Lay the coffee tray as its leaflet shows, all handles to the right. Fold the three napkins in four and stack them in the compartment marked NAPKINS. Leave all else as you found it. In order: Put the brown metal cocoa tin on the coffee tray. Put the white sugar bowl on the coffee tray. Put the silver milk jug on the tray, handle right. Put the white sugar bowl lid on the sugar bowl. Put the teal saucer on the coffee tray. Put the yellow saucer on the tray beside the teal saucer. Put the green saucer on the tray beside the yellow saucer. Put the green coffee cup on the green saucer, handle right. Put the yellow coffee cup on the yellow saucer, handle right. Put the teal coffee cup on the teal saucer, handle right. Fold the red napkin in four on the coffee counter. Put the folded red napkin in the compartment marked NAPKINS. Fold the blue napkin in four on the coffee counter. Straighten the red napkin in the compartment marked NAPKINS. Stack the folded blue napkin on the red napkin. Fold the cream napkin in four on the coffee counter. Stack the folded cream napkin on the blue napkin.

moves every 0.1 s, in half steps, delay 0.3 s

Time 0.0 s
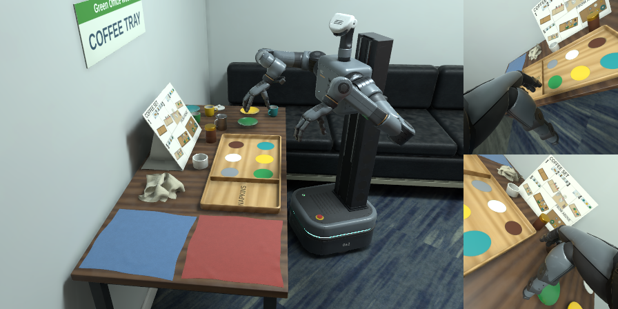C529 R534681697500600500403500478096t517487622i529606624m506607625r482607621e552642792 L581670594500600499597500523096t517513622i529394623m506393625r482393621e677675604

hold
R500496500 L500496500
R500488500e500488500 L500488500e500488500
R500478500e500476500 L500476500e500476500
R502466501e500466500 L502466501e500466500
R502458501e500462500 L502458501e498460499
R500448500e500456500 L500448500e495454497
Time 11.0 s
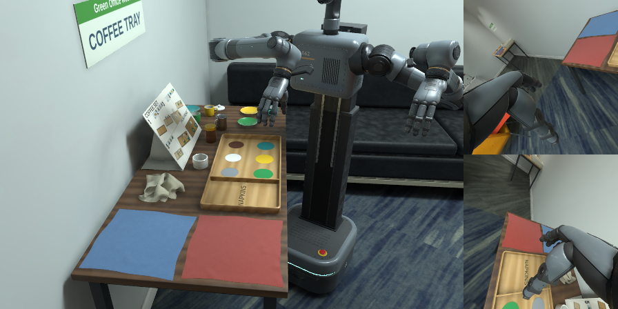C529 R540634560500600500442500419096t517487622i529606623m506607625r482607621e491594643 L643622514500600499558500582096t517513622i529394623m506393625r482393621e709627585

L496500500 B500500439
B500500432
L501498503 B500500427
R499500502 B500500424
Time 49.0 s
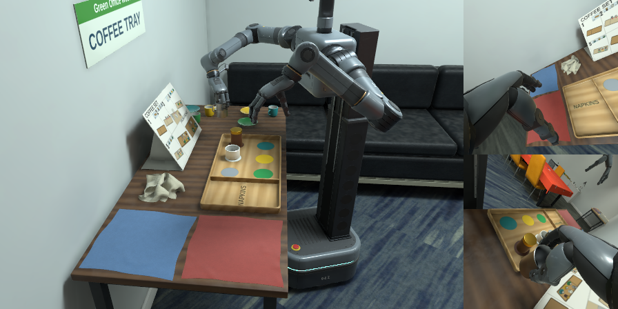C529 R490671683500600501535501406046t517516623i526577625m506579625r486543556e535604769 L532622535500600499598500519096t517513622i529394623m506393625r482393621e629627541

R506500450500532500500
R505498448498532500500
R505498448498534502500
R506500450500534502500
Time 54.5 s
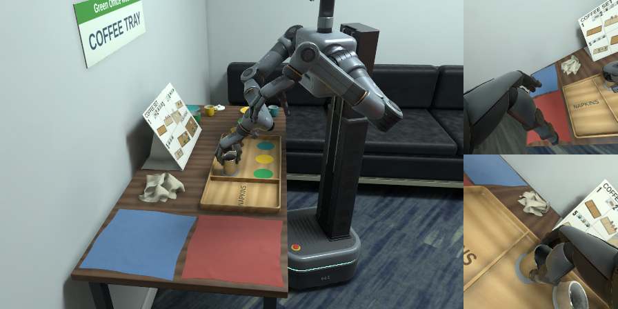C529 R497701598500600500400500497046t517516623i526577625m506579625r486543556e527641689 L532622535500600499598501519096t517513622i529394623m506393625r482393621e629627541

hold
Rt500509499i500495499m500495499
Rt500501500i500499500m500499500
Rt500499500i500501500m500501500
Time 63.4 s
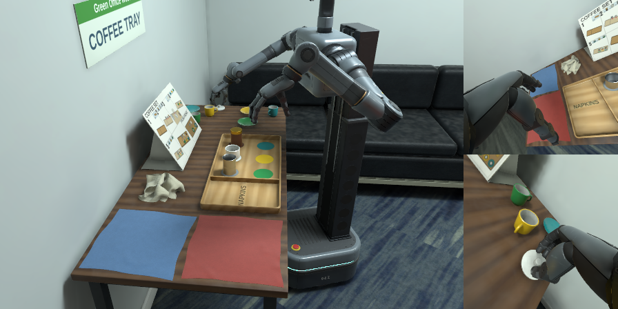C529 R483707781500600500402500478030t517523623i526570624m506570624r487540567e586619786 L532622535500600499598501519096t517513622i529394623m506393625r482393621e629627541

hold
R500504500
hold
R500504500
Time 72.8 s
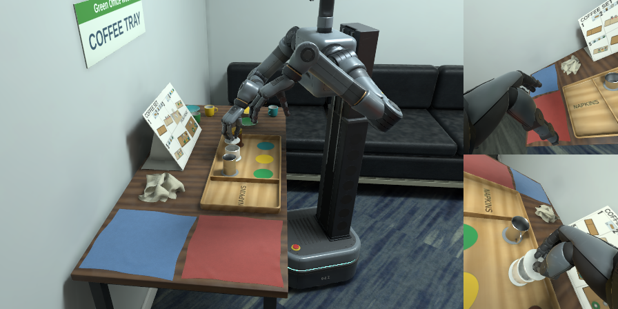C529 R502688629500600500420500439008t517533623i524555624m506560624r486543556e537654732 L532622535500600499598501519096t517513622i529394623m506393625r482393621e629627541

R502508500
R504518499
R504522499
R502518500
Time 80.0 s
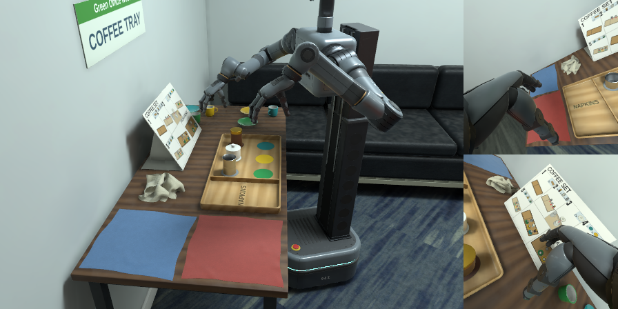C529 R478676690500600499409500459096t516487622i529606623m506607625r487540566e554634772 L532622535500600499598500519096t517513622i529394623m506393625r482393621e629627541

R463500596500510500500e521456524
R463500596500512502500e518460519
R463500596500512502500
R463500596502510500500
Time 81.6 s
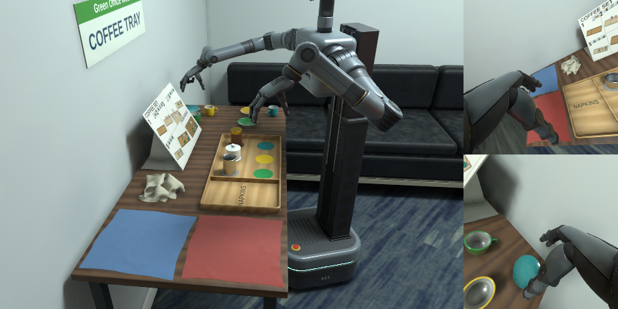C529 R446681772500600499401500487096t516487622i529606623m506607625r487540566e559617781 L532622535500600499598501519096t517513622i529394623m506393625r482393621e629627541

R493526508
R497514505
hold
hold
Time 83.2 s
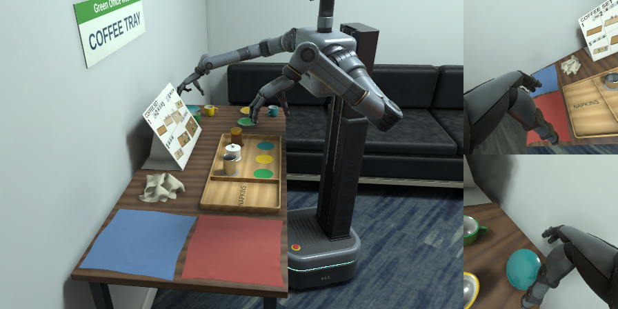C529 R442691777499600500401499487096t517476616i531621615m506619617r486559605e553625776 L532622535500600499598500519096t517513622i529394623m506393625r482393621e629627541

hold
Rt500498497
Rt500499498
hold
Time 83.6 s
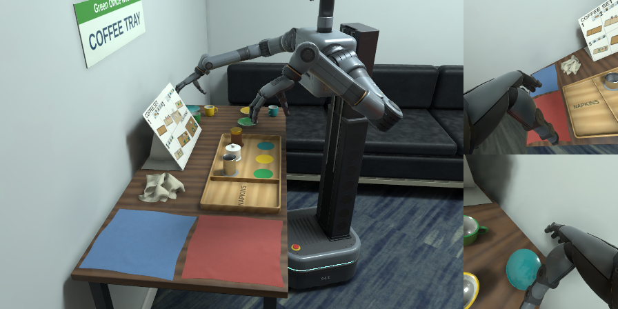C529 R442691777499600500401499487096t517465609i532630607m506631608r480629605e553625776 L532622535500600499598500519096t517513622i529394623m506393625r482393621e629627541

R500502500t500503502i499496504m500496503r500497503
R498512500t500506507i499494505m500495505r501491508
R496524499t500505503i499494505m500495504r501495504
R493534497500502498500t500504503i499493505m500495504r501494504
R494542499t500505503i500497502r500496503
R496546499m500499500
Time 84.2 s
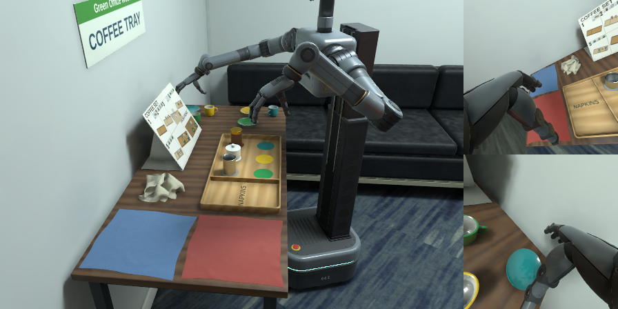C529 R442692777499600500401499487096t517466609i531627610m506628610r480627607e553626776 L532622535500600499598501519096t517513622i529394623m506393625r482393621e629627541

R496544499t500500501i500498501m500498502r500499501
R498544498t500501501i500499500m500499500
R498540498t499502501i500497502m500498501
R498532500t500499500i500500501m500498501
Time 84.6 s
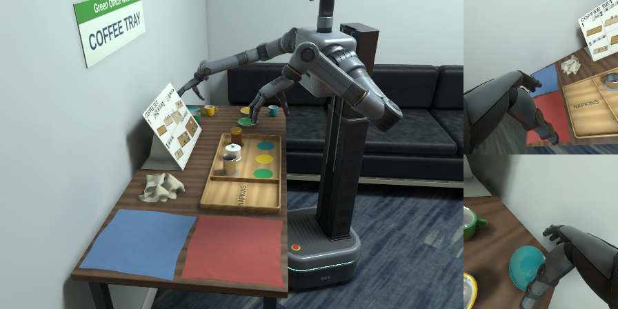C529 R440701777500600500401500488096t517472614i531621614m506623614r481621612e550630772 L532622535500600499598500519096t517513622i529394623m506393625r482393621e629627541

R500524500t499500500i500502499m500501500
Rt500503502i500499500m500499501
Rt500501500m500501500
Rt500503501i500496502m500499500
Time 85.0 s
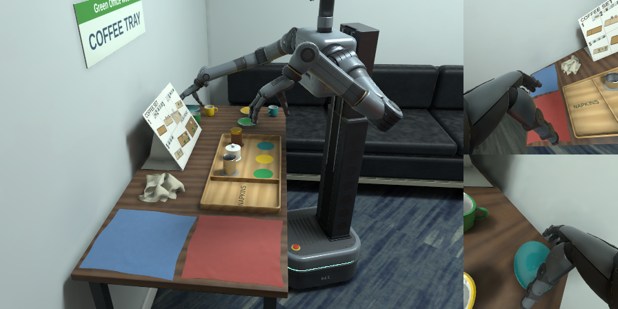C529 R440710777500600500401500488096t517473615i531619615m506621615r481621612e548634768 L532622535500600499598501519096t517513622i529394623m506393625r482393621e629627541

Rt500505503i500495503m500498501
R500502500t500507504i500495503m500497501
R500504500
R500504500t500494497i501505498m500501500
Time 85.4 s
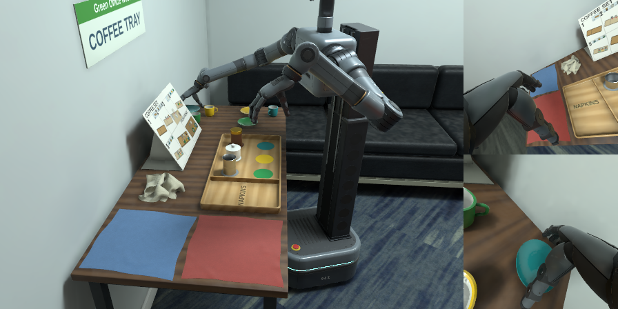C529 R440711777500600500401500488096t517474615i530618615m506622615r481621612e547635768 L532622535500600499598501519096t517513622i529394623m506393625r482393621e629627541

R500506500t500496497i500502499m500498502r500496503
R500506500t500494497i501505498m500501500r500499500
R500506500t500497498
R500506500m500502499r500502499
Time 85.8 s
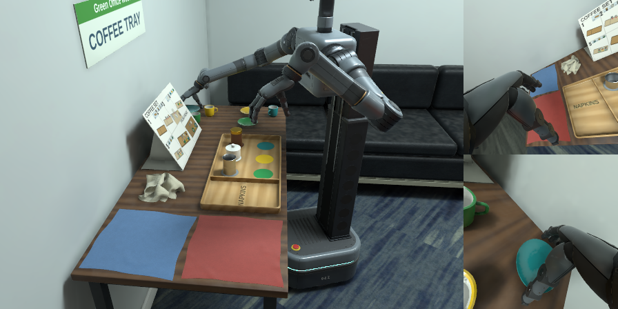C529 R440712777500600500401500488096t517479618i530615617m506619616r481621612e547635767 L532622535500600499598500519096t517513622i529394623m506393625r482393621e629627541

hold
hold
Rt500499500i500498501r500499501
Rt500505501i499492504m500495503r501494504
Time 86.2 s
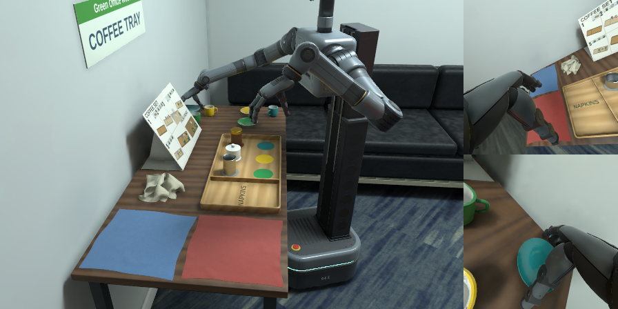C529 R440713777500600500401500488096t517473615i531620616m506620616r481620612e547636767 L532622535500600499598500519096t517513622i529394623m506393625r482393621e629627541

Rt500505501
Ri499495503m500495503r501494504
Rt500504502i500497502m500496503r501495503
Rt500504503i500497502m500496503r501495503
Ri500496503m500496503r501495503
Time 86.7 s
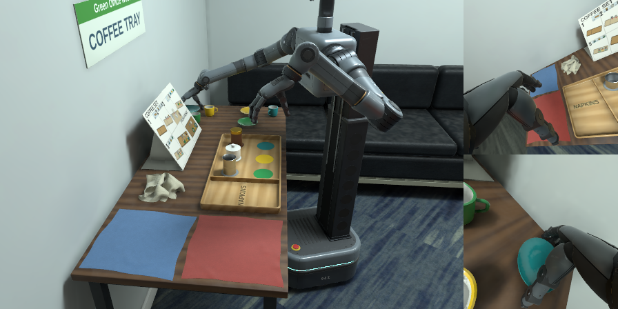C529 R440714777500600500401500488096t517478617i530614619m506617618r481616616e547636767 L532622535500600499598500519096t517513622i529394623m506393625r482393621e629627541

Rt500503502i500496503m500495503r501495502
Rt500499499i499494503m500494503r501494501
Rt500504502i499494502m500493502r500495501
Rt500501500i500499500m500493501r501494500
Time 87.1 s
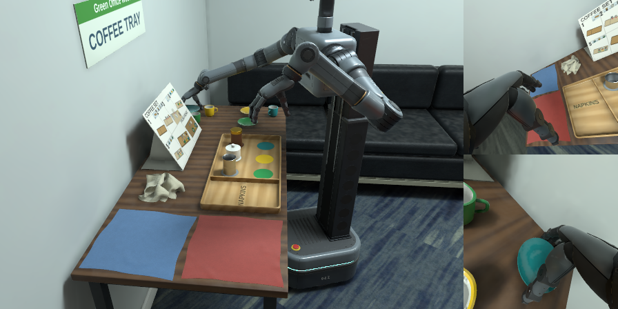C529 R440713777500600500401500488096t517482619i530610621m506613622r482610620e547636767 L532622535500600499598501519096t517513622i529394623m506393625r482393621e629627541

Rt500501500m500493501r501494500
R502504502i500502499m500495501r500495500
Rm500497501r501494500
Ri500501500m500497501r501494500
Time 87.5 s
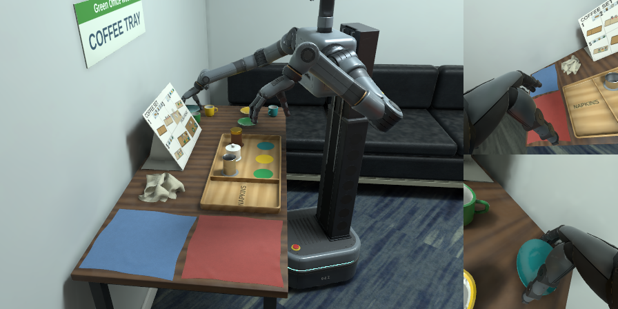C529 R440713777499600500401499488096t517482620i529606623m506609624r482603621e547636767 L532622534500600499598501519096t517513622i529394623m506393625r482393621e629627541

Rr500499500
hold
Rt500504502i500497501m500501500r499507500
Rt500510503i500494502m500498500
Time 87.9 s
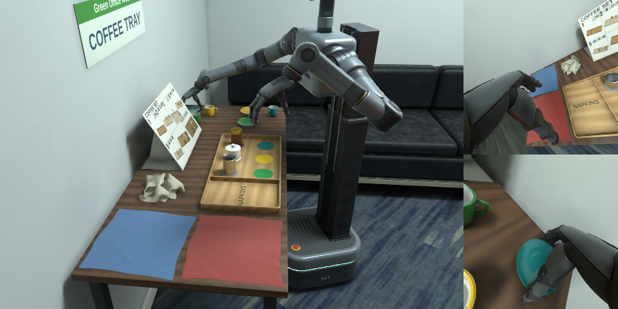C529 R440713777499600500401499488096t517482619i529608622m506607624r483596621e547636767 L532622534500600499598501519096t517513622i529394623m506393625r482393621e629627541

Rt500516504i500492502m500496501
Ri500492502m500495501r500501500
Ri499489503m500494501r500497501
hold
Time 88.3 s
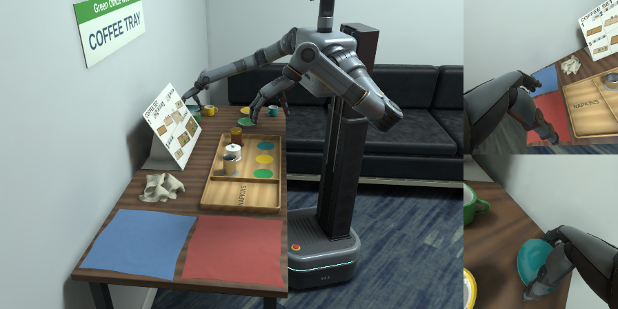C529 R440713777499600500401499488096t517486621i529606623m506608624r482603621e547636767 L532622534500600499598501519096t517513622i529394623m506393625r482393621e629627541

hold
R502494500
R502484500
R498474500
R500470500
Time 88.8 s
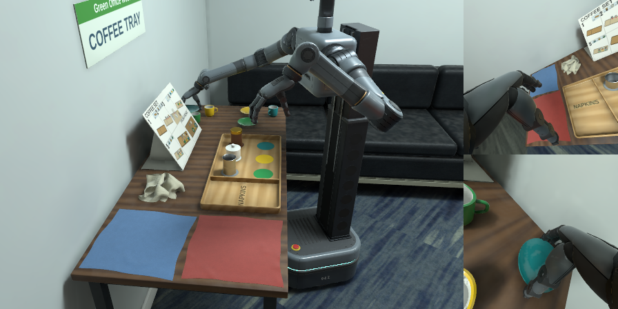C529 R440713777500600500401500488096t517488621i529607623m506606624r483601621e547636767 L532622534500600499598501519096t517513622i529394623m506393625r482393621e629627541

R500468500
R500472500
hold
R500496500
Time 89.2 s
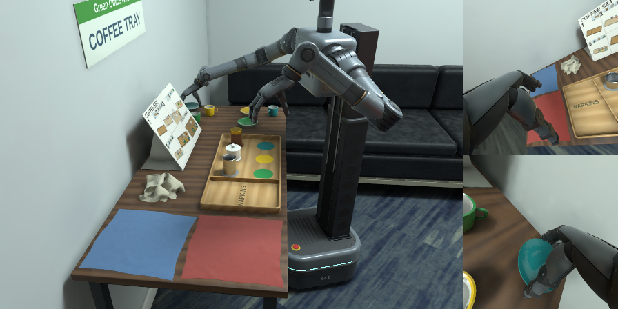C529 R440708777500600500401500488096t517488621i529606623m506605624r483601621e548634769 L532622535500600499598500519096t517513622i529394623m506393625r482393621e629627541

hold
hold
R500484500e502486508
R500468500
R500454500
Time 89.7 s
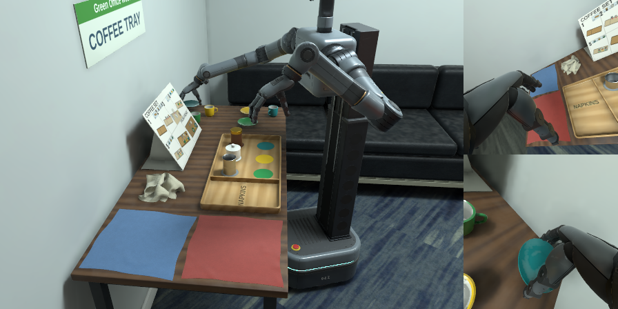C529 R440705777500600500401500488096t517488621i529606623m506605624r483601621e549632770 L532622535500600499598500519096t517513622i529394623m506393625r482393621e629627541

R505448497500498500500
R518448490500492500500
R532458479500486500500
R543474471500478500500
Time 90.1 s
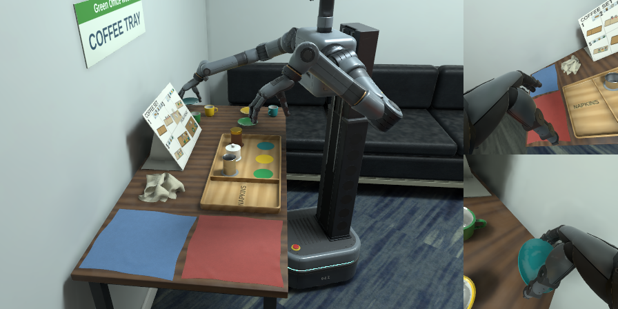C529 R440699777500600500401500488096t517488621i529606623m506605624r483601621e550629773 L532622535500600499598500519096t517513622i529394623m506393625r482393621e629627541

R550488465500472500500
R555496462498468498500
R557498459498468498500
R559500459500468500500t501510502i499489503m500496501
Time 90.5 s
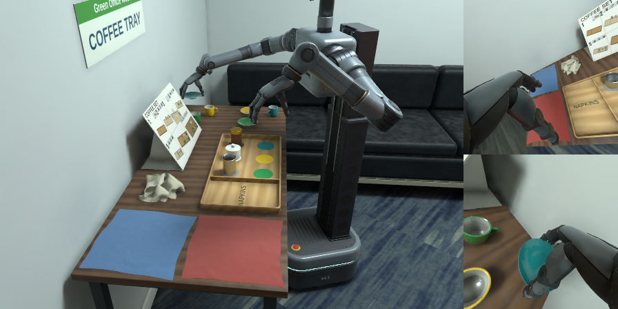C529 R446690772500600500403500478096t517488621i529606623m506605624r483601621e557623778 L532622535500600499598500519096t517513622i529394623m506393625r482393621e629627541

R559500459500468500500
R559498459498470498500
R559500459498470498500
R559500459500468500500e522472510
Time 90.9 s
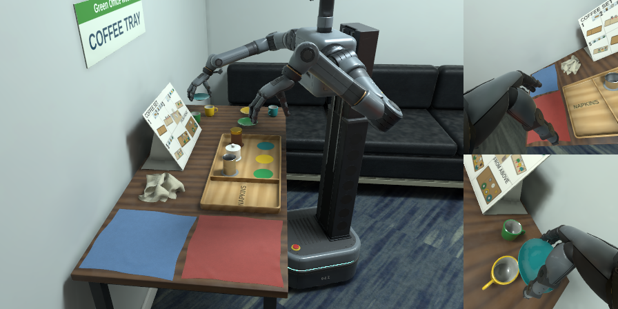C529 R459690764500600500411500455096t517488621i529606623m506605624r483601621e565617783 L532622535500600499598500519096t517513622i529394623m506393625r482393621e629627541

R559500459500468500500e520474508
R559500459500470498500
R559500459500470498500
R557498459500468500500
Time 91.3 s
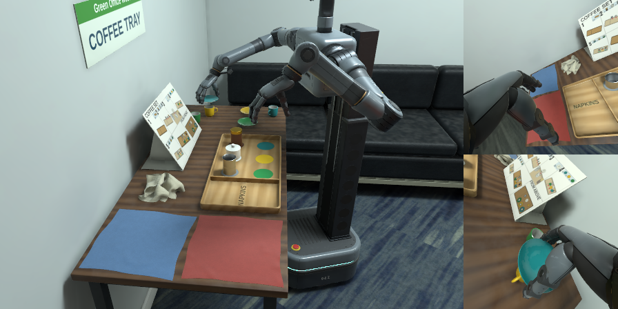C529 R471690754500600500424500435096t517487621i529606623m506605624r483601621e571612785 L532622535500600499598500519096t517513622i529394623m506393625r482393621e629627541

R557498459498468500500
R559500459498470498500
R558500457500470498500
R556500457500468500500
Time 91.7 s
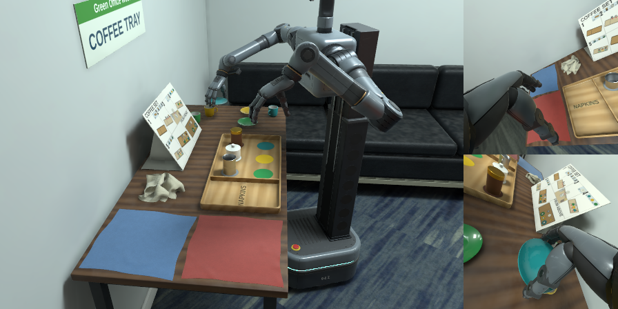C529 R484690745500600501442500419096t517487621i529606623m506605624r483601621e576608787 L532622535500600499598500519096t517513622i529394623m506393625r482393621e629627541

R554500456500468500500
R554502454500470498500e504494501
R551502452500470500500i500488504r499499500e496492499
R552504448500470500500
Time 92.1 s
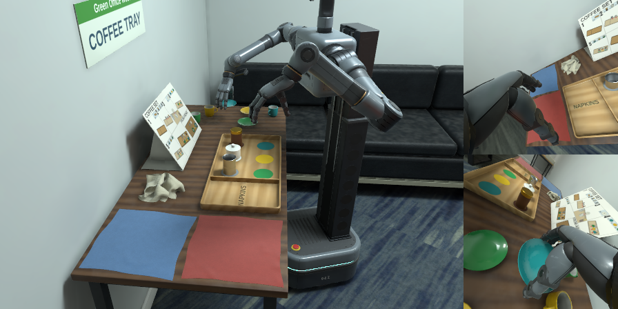C529 R497690736499600500463500407096t517487621i529606623m506605624r483601621e580607787 L532622535500600499598500519096t517513622i529394623m506393625r482393621e629627541

R555504441500470498500
R556504437500470498500
R555506433498470500500
R555508429498470500500
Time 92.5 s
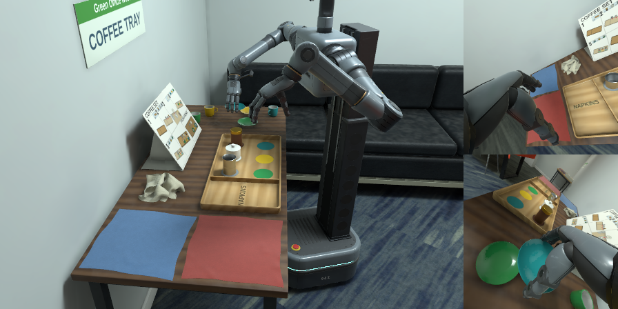C529 R509691725500600500485500401096t517487621i529606624m506605625r483601621e581606787 L532622535500600499598500519096t517513622i529394623m506393625r482393621e629627541

R552508426500470500500t499510503i500490503
R550508426500472500500
R550508426498472500500
R550508426498470500500
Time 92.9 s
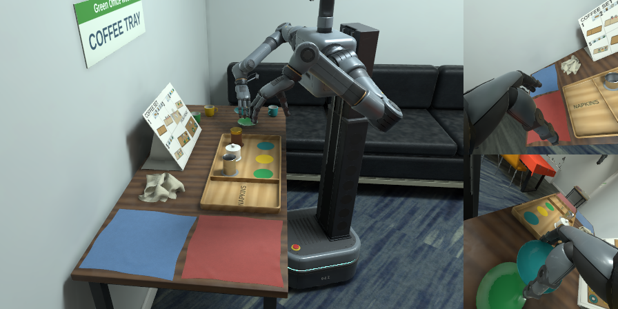C529 R521692710500600500509500400096t517487621i529605624m506605625r483600621e577608787 L532622535500600499598500519096t517513622i529394623m506393625r482393621e629627541

R549508424500470500500t502515504i500490502m500497500r500499500e488594470
R547508423500472500500e501618455
R540506420500472500500e487604448
R531504416500480500500e468580443
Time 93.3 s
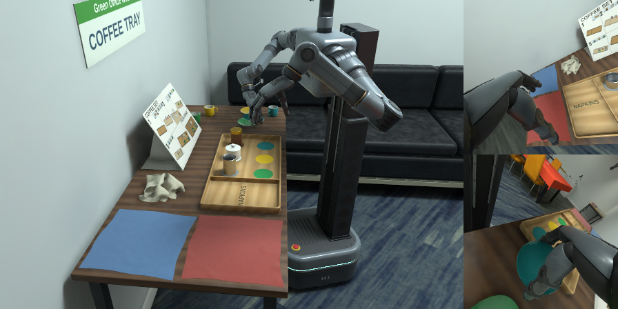C529 R532695694500600500531500405096t516485621i529604624m506604625r483600621e572620784 L532622535500600499598500519096t517513622i529394623m506393625r482393621e629627541

R521506414498488500500
R511506416498492498500
R506506423500494498500
R503520444
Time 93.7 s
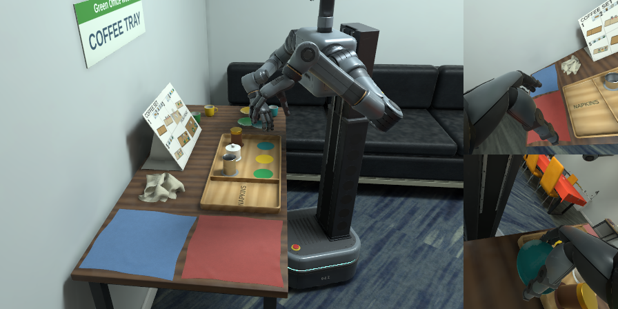C529 R541696676500600501549501413096t516486621i529604624m506604625r483600621e568642773 L532622535500600499598501519096t517513622i529394623m506393625r482393621e629627541

R503532465
R503534485498500500500
R502526498
R500514502
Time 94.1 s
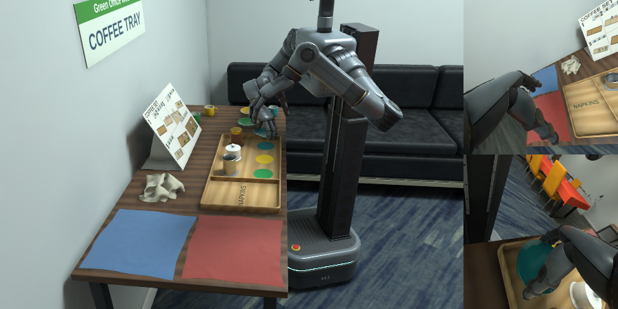C529 R543699660500600501553501415096t517486621i529604624m506604625r483600621e560653760 L532622534500600499598500519096t517513622i529394623m506393625r482393621e629627541

hold
R500500500t501513504i500490503m500496501r500498500
hold
R500500500
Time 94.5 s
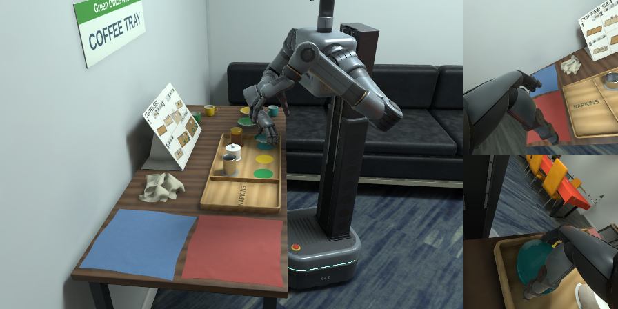C529 R543705658500600500553500415096t517486621i529604624m506604625r483600621e561655758 L532622535500600499598501519096t517513622i529394623m506393625r482393621e629627541

R500508502t500516503i500492502m500495500r500498500
R500516502t500512502i500495500m500494499
R500518502t500509501i500496499
Rt500492498i501507498m500499500r500498500
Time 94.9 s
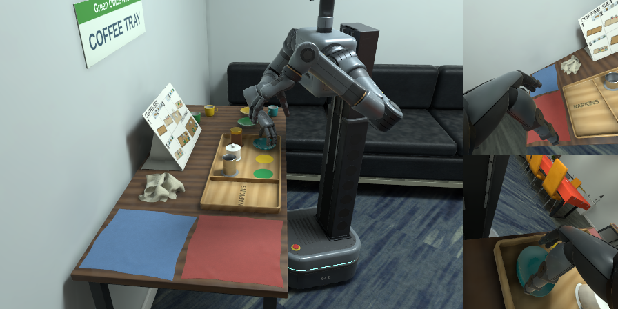C529 R543705658500600500553500415085t517496625i528595627m506600625r483598621e561655758 L532622535500600499598501519096t517513622i529394623m506393625r482393621e629627541

R500504502t500492497i500504498m500496500r500496500
R500500500i500501499m500495500r500496500
Rt500497498i500498499m500495500r500496500
Rt500503500i500496500m500495500r500496500
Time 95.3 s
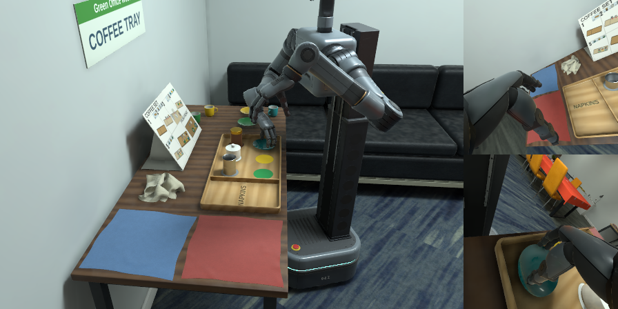C529 R543707658500600500553500415070t517506626i528592626m506595625r483596621e561655758 L532622535500600499598501519096t517513622i529394623m506393625r482393621e629627541

Rt500505500i500496500m500495500r500496500
Rt500506500i500495500m500495500r500496500
Ri500496500m500495500r500495500
Rt500505500i500496500m500495500r500495500
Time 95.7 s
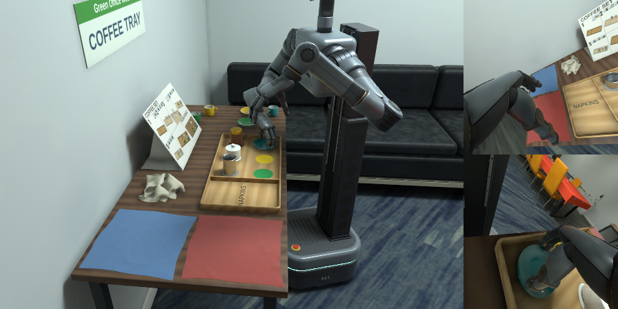C529 R543708658500600500553500415073t517501623i528593625m506589625r483591621e561655758 L532622535500600499598500519096t517513622i529394623m506393625r482393621e629627541

Rt500505500i500495500m500495500r500495500
Rt500505500i500501500m500495500r500495500
R500502500t500505500m500495500r500495500
R500504500t500504500m500495500r500495500
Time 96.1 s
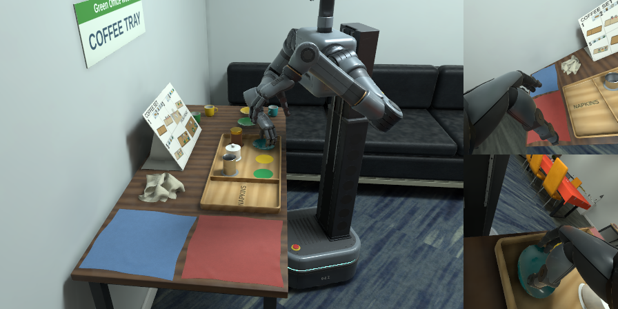C529 R543708658500600500553500415062t517507623i527588625m506583625r484585621e561655758 L532622535500600499598501519096t517513622i529394623m506393625r482393621e629627541

R500504500t500504500m500495500r500495500
R500506502t500504500m500495500r500495500
R500506502t500504500m500495500r500495500
R500506500t500504500m500495500r500495500
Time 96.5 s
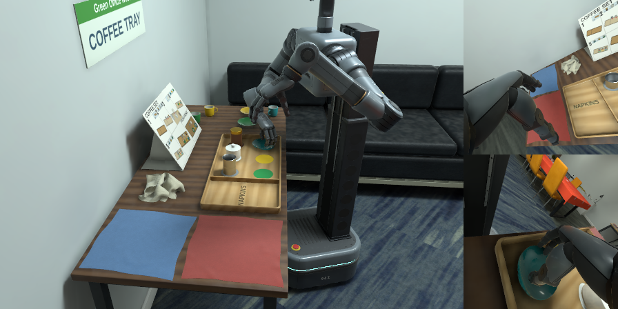C529 R543708658500600500553500415053t517513624i527588625m506577625r485579621e561655758 L532622535500600499598501519096t517513622i529394623m506393625r482393621e629627541

R500500500t500504500m500495500r500495500
Rt500503500m500495500r500495500
Rt500503500m500495500r500494500
Rt500503500m500495500r500494500
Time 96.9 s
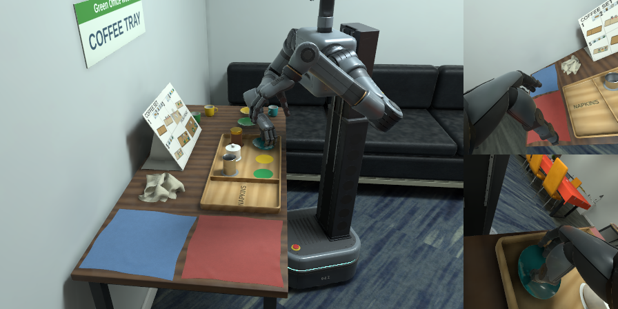C529 R543709658500600500553500415045t517518623i527589625m506570625r485573621e561655758 L532622535500600499598501519096t517513622i529394623m506393625r482393621e629627541

Rt500503500m500495500r500494500
Rt500504500m500495500r501494500
Rt500504500m500495500r501494500
Rt500504500m500495500r501494500
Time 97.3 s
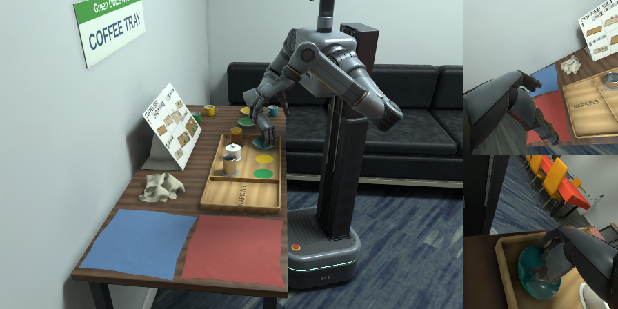C529 R543709658500600500553500415038t517521624i527589625m506564625r486566621e561655758 L532622535500600499598500519096t517513622i529394623m506393625r482393621e629627541

Rt500504500m500494500r501494500
Rt500504500m500494500r501494500
Rt500504500m500495500r500495500
Rt500504500
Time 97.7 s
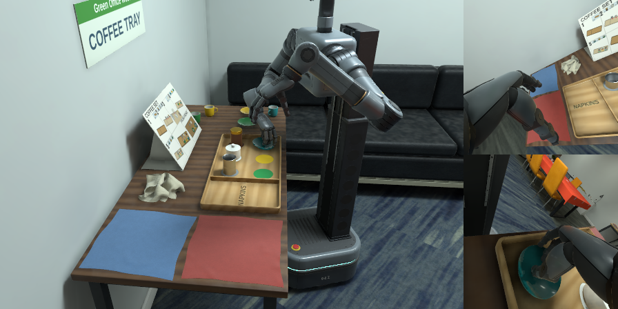C529 R543708658500600500553500415031t517526624i527589625m506558625r486559621e561655758 L532622535500600499598501519096t517513622i529394623m506393625r482393621e629627541

Rt500504500
Rt500504500
Rt499504500
Rt499504500
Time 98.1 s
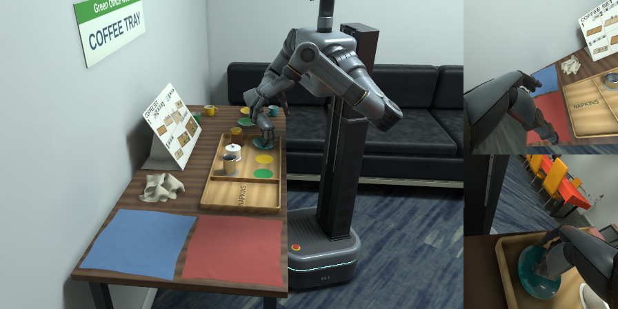C529 R543708658500600500553500415023t517530624i527589625m506552625r487552621e561655758 L532622535500600499598501519096t517513622i529394623m506393625r482393621e629627541

Rt500504500
Rt500504500
Rt500504500
Rt500504500
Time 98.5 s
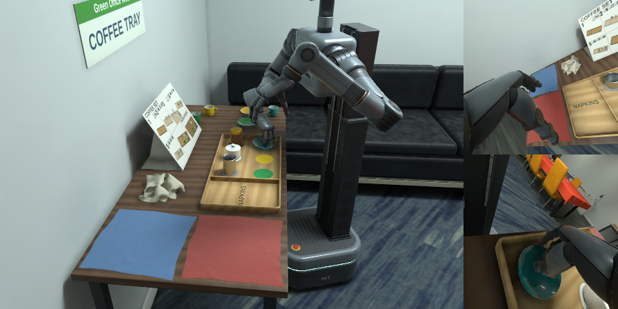C529 R543708658500600500553500415018t517535624i527589625m506551625r487552621e561655758 L532622535500600499598501519096t517513622i529394623m506393625r482393621e629627541

Rt500502499i500498500m500499499r499512500
R500496500t501507497i500494500m500497498r499511500
R500486500t502513495i499491500m500496498
R500476502t502513495i499491500m500496498
